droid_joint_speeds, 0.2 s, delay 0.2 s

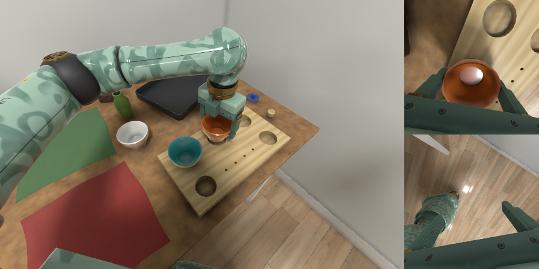R joints 39 142 -28 118 162 -92 25, 312 -477 266, 0 0 -100, 0 -100 0, 110. L joints 98 16 -83 91 124 -117 85, 518 33 80, -1 0 -100, -47 -88 1, 89. Torso joints 215. Base. Head 11 51. Camera 196 15 441, 61 12 -78, 20 -98 0

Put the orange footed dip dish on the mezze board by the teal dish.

[0.00, 0.00, 0.00, 0.00, 0.00, 0.00, 0.00, 0.00, -0.08, -0.01, -0.01, -0.01, -0.11, 0.05, -0.04, 0.23, 0.000, 0.000, 0.000, 0.00, 0.00, 0.00]
